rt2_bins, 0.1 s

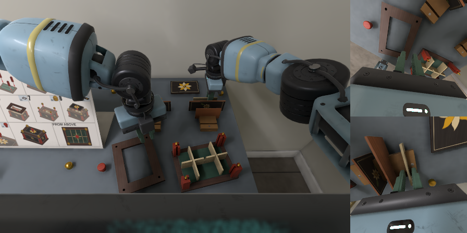R 617 -145 38, 1 0 -100, 100 1 1, 18. L 361 81 136, 0 0 -100, 44 -90 0, 18. Base. Head 0 50. Camera 93 0 541, 64 0 -76, 0 -100 0

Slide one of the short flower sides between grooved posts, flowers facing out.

0 128 128 128 128 128 128 255 128 128 128 128 128 128 214 128 128 128 128 128
